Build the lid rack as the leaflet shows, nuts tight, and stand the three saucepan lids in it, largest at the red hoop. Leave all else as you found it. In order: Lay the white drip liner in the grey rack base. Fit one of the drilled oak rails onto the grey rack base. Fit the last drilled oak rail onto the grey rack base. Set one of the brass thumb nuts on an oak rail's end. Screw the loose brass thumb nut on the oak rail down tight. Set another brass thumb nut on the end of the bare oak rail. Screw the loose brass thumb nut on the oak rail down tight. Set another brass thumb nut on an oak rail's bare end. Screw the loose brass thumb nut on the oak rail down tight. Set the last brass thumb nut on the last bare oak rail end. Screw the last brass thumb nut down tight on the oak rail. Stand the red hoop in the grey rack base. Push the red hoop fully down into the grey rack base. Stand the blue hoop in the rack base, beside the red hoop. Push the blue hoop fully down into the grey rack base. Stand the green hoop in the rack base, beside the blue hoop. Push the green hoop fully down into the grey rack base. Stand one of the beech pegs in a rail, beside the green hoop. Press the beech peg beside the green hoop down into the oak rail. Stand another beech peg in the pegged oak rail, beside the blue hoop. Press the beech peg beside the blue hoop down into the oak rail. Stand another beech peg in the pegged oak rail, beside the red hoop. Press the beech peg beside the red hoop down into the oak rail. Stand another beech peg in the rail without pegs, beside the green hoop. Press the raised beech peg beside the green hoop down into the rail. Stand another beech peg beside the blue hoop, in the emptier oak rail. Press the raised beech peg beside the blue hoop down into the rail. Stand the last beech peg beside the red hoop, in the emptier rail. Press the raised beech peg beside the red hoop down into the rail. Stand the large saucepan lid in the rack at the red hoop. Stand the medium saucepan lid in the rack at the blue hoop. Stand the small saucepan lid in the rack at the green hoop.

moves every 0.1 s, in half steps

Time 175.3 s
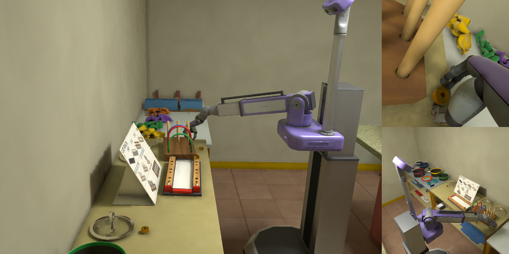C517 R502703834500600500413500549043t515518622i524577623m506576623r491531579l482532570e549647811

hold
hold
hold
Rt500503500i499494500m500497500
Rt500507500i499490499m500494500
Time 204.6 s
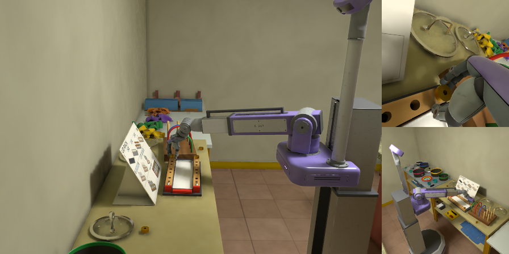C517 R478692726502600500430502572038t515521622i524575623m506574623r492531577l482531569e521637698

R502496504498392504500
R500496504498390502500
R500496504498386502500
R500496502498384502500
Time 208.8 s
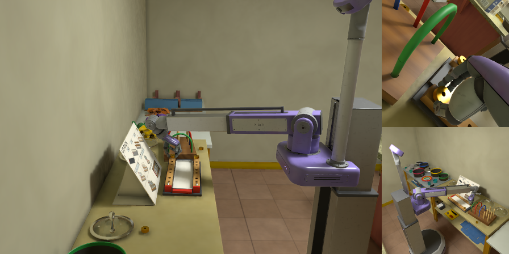C517 R477692727500600500599500516024t515527621i524566623m506566622r492528564l483531557e474639709

Rt501508498m500498499
R502498500500498500500t501505499i499497500m500499500r500500499
R502498500500494500500t500501500i500499500m500499500r500499500l501500500
R502498500500476500500t500499500i500501500m500501500l501500500
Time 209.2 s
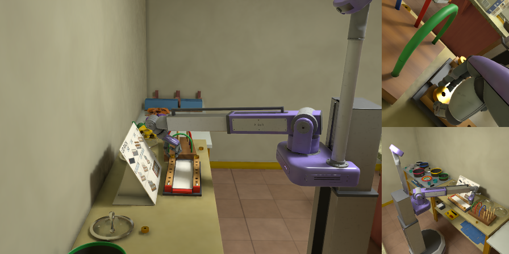C517 R477692727500600500598500519025t515526622i524567623m506566623r492528565l483531557e474639709

R500498498500440500500l500500501
R498498498500406500500t500499500i500501500m500501500l500500501
R500498498500388500500t500499500i500501500m500501500r500501500
R502498498500384502500t500496500i500504500m500504500
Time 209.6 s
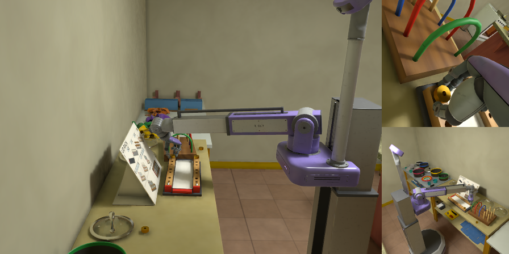C517 R477693727501600499569500573029t515525622i524569623m506569623r492528565l483531557e482639698

R502496498500384502500i500505500m500506500r500500503l500501504
R502496498502384502500r500499505l500500508
R502496498502384502500r499502508l500499508
R504498500500384502500t500499500i499501500r499502507l500501507
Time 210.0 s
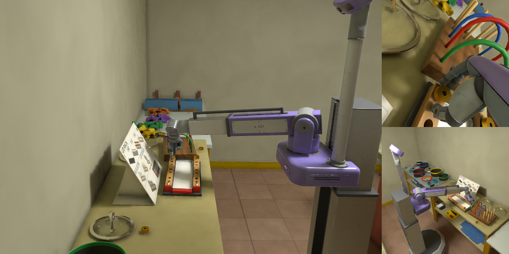C517 R477692727501600499496501600037t515522622i524573623m506574623r492529572l482531564e502638691

R504498500500386502500
R504498500500386502500r500501503l500502504
R504498500500388504500r500501503
R504496502498390504500
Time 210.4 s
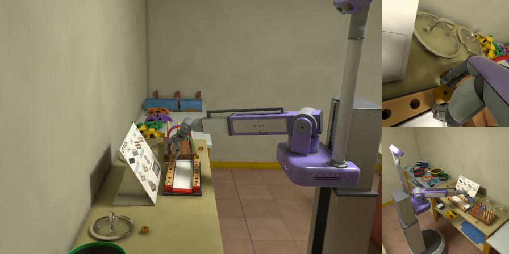C517 R478693726502600500434501575038t515521622i523574623m506574623r492531577l482532568e520638697

R502496504498392504500l500500502
R500496504498390502500
R500496504498388502500
R500496502498386502500l500500501
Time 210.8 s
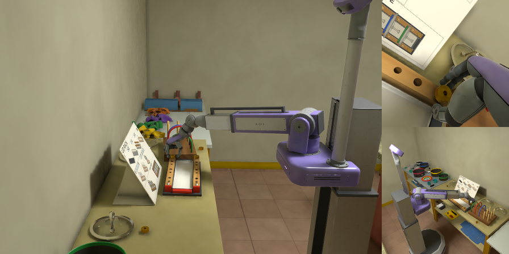C517 R478692727502600501400502501038t515521622i523574623m506574623r492531578l482532570e526638713

R500496502498384502500
R500496502496394502500
R500496502496432502500
R500498502496472502500
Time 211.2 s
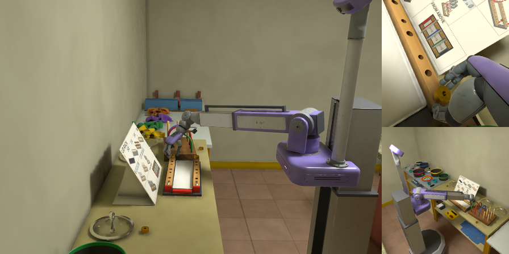C517 R478692727500600501416500445038t515521622i523574623m506574623r492531578l482532570e519638730

hold
hold
Ri500498500
R500498498t500503500i500495500m500497500
R498498496t500507500i500494500m500493500
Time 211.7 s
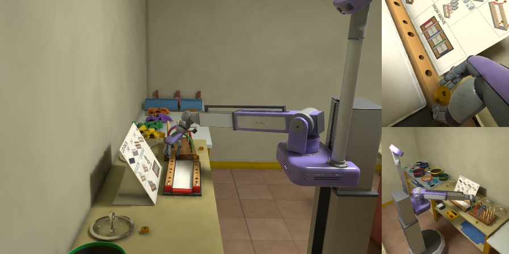C517 R478692727500600500417500445036t515522622i523572623m506574623r492531578l482532570e519638731

Rt500510500i500494500m500490500
Rt500504500i500494500m500496500
Rt500498500m500496500
Rt500504498m500499499r500500499
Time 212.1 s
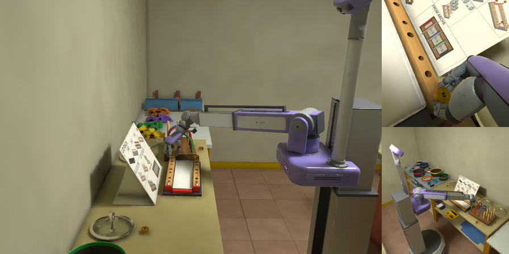C517 R477692727500600500417500445026t515525622i524566623m506567623r492531578l482532570e518638730

Rt501510497i500496499m500497498r500499497l501500497
R502498500500508500500t501514496i499495499m500496498r500499496l502499496
R502498500500544498500r500499496
R500498500500584498500i499495499m500495499r500499496l502499496
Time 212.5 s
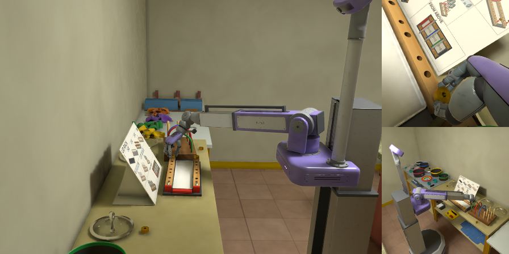C517 R477692727500600500411500454024t515527621i524565623m506566622r492530575l483531567e520638728

R500498500502608500500t501512497i499494499r500499496l501499496
R502498500502616502500r500499496l501499496
R502498500502614502500r500499496l501499496
R500498500502612500500m500494498r500499496l501500497
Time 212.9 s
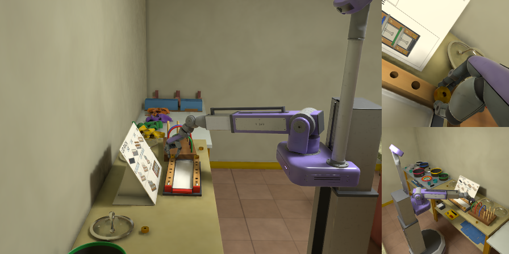C517 R477692727501600499404501527023t515528621i524565623m506567623r492529571l484530562e526638710

R500498500502612500500i499493498r500499496l501500497
R500498502502612500500r500499496
R502500502502614500500
R502498502502616498500t503511497r500500497l500501499
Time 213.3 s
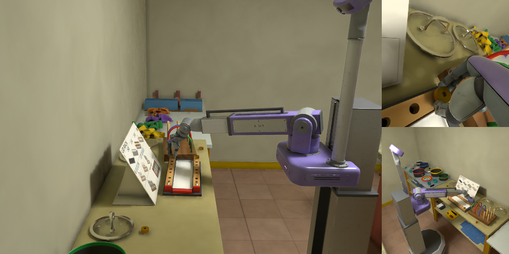C517 R477692727500600499449501586023t515528622i524565623m507567623r492528567l484530558e517638696

R502498502502616498500
R502498502502616498500
R502498500502618498500r500501498
R502498500500618498500
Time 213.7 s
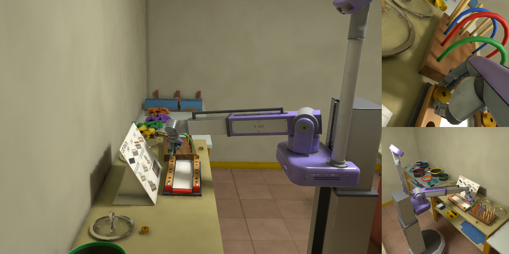C517 R477692727499600499525501597023t516528622i524565623m507567623r492528566l483531557e498638691

R504498500500618498500
R504498500500616498500t501511497r499500497
R502498500498616496500
R502498500498614498500
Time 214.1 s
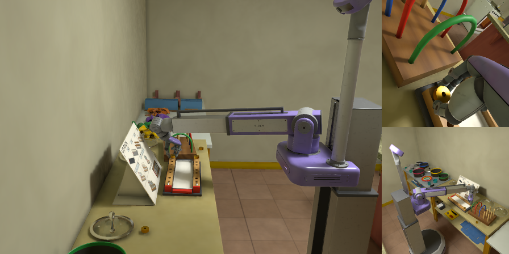C517 R477693727499600500587501550023t516527622i524565623m507566622r492528565l483531557e479639701

R504498500498580498500
R504498500500536498500
hold
hold
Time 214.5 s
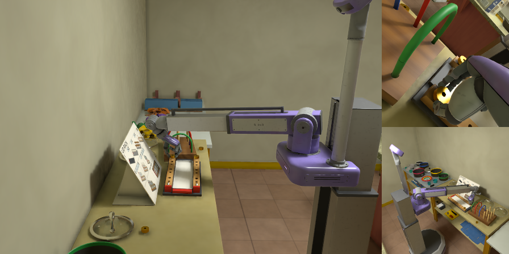C517 R477692727500600500599500516023t516527622i524565623m507566622r492528564l483531557e474639710

R502498498498496500500t500510497i499495499m499495498
R502500498500484500500t500504499i500498500m500498500r500500499l501500500
R500500498500450500500t500499500i500501500m500501500r501500500l501500500
R500500498500412500500r499500500l500500501
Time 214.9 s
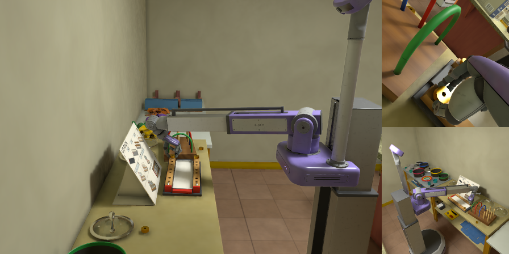C517 R477693727500600500596500528025t517526622i524566623m506567623r492528565l483531556e475639707

R500500498500390500500t499499500m500501500r499500500l500500501
R500498498500382502500t499499500i500500499m500501500
R502498498500382502500t500498500i500501500m500502500r500500499
R502496498502382502500t500495500i500505500m500506500r500500502l500500502
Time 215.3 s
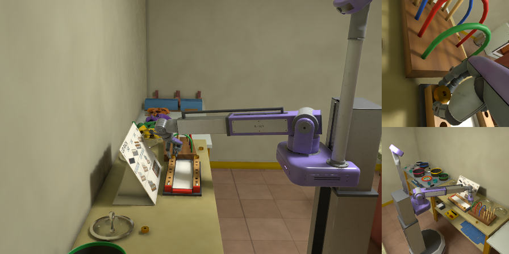C517 R477693727500600498550501587029t516525622i524568623m506569623r492528565l483531557e490639694

R502496498502382502500t499496500i499506500m500506500r500501505l500500506
R502496500502382502500m500504500r500501506l500499507
R504498500502382502500l500501508
R504498500502382502500r500501503l500501504
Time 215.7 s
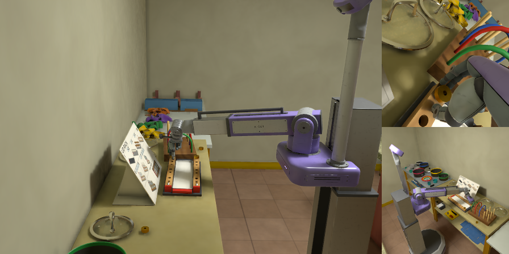C517 R477693727501600499484502599038t515521622i524574623m506574623r492529571l482530563e510638692

R504496500502384502500r500501503l500501503
R502496502500386504500r500501503l500501502
R502496502500390504500r500501503l500501502
R502496502500390504500r499501503l500501502
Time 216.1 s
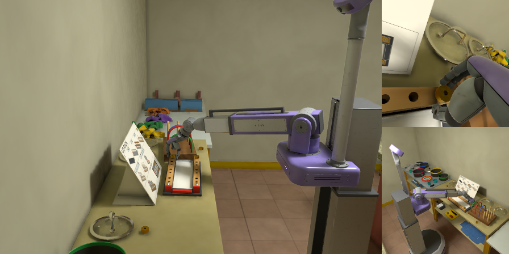C517 R478693727502600499415502552039t515521622i523574623m506575623r492530575l482532567e524638704

R502496504500386504500l500501504
R502496504500384504500
R500496504500384502500r500500501l500500502
R500496502500386502500l500500501
